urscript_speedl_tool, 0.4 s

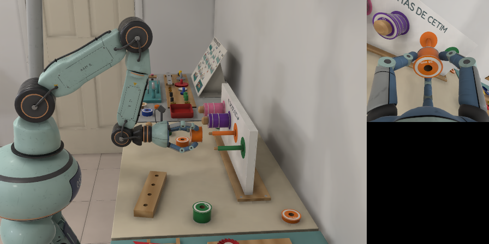R 42 580 1288, 100 3 8, 8 0 -100, 51, tips 0 -33 146, 29 17 146, -29 17 146. Base. Camera 729, 0 38 92, 100 -1 0

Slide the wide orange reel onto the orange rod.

speedl(in_tool([0.002, 0.000, 0.020, -0.01, 0.03, 0.00]), a=5)
rq_move(191)
set_thumb([0.000, 0.000, 0.000])
set_index([0.000, 0.000, 0.000])
set_middle([0.000, 0.000, 0.000])
set_base([0.000, 0.000, 0.000])
